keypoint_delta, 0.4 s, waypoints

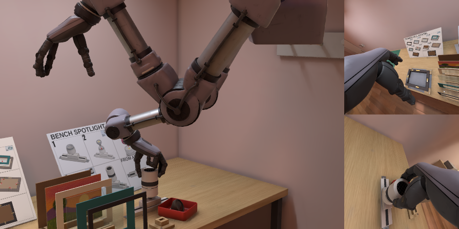R -82 498 1521, 0 100 0, 98 0 18, 51, tips 15 14 124, 23 80 125, 5 80 125, -12 42 56, -28 40 51. L -256 99 1100, 0 100 0, 99 0 -13, 96, tips 15 12 123, 26 -105 124, 5 -106 125, -16 -106 122, -40 -102 103. Base. Camera 632, 0 19 98, 100 1 0

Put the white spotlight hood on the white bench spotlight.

R501501500495500504505500493t500499500i500502500m500502500r500500500l500499501 L500500500501500499501500499 B500500500
